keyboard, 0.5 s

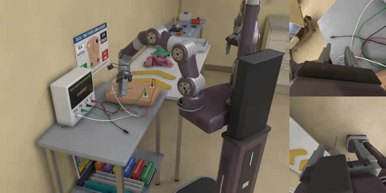R 598 594 1703, 2 99 13, 67 8 -74, 94. L -131 657 1262, -7 75 -66, -46 56 69, 44. Base. Camera 805, -1 47 88, 100 1 0

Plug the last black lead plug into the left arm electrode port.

L> d2 f33 s63 k2 q39 j19
